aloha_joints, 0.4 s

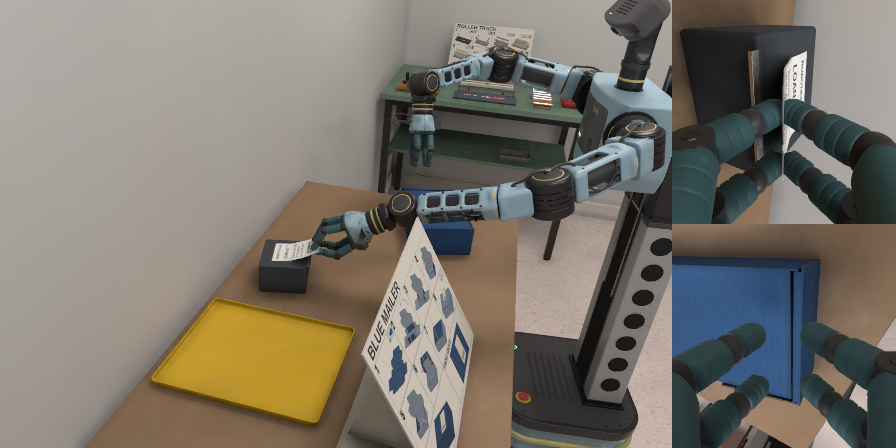R joints 100 19 -103 68 119 -74 123, 550 -24 161, -7 33 -94, 18 -92 -34, 19, tips 19 -18 131, 19 17 131, -19 18 131, -19 -18 131. L joints 75 43 -93 54 -144 20 60, 771 401 105, 88 11 -46, 46 5 89, 0, tips 19 5 130, 19 -6 131, -19 -6 130, -19 5 130. Torso joints 664. Base. Camera 576 1514 795, 12 -86 -49, -99 -16 4
[1.317, 0.756, -1.616, 0.936, -2.517, 0.341, 1.040, 0.00, 0.019, 0.005, 0.130, 0.019, -0.006, 0.131, -0.019, -0.006, 0.130, -0.019, 0.005, 0.130, 1.748, 0.339, -1.799, 1.189, 2.080, -1.283, 2.141, 0.17, 0.019, -0.018, 0.131, 0.019, 0.017, 0.131, -0.019, 0.018, 0.131, -0.019, -0.018, 0.131, 0.664, 0.000, 0.000, 0.000]

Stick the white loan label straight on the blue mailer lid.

[1.493, 0.757, -1.751, 0.941, -2.171, 0.407, 0.804, 0.01, 0.019, -0.014, 0.119, 0.019, 0.022, 0.112, -0.019, 0.021, 0.113, -0.019, -0.023, 0.111, 1.748, 0.339, -1.800, 1.190, 2.080, -1.283, 2.141, 0.18, 0.019, -0.018, 0.131, 0.019, 0.018, 0.131, -0.019, 0.018, 0.131, -0.019, -0.019, 0.131, 0.664, 0.000, 0.000, 0.000]
